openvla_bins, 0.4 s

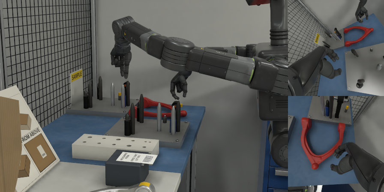R 180 -1 2091, 12 97 -23, -76 24 60, 29, tips 15 25 125, 24 69 125, 7 69 126, -10 40 66, -22 39 60. L -76 -89 1710, 0 97 23, 17 22 -96, 32, tips 15 -23 124, 24 -70 126, 6 -71 125, -10 -40 66, -21 -39 59. Base. Camera 562, 0 -97 -23

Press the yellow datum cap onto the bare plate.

137 134 198 199 82 148 79 128 128 128 128 128 128 128 128 128 128 128 128 128 128 128 132 126 141 129 135 129 84 128 128 128 128 128 128 128 128 128 128 128 128 128 128 128 128 128 128
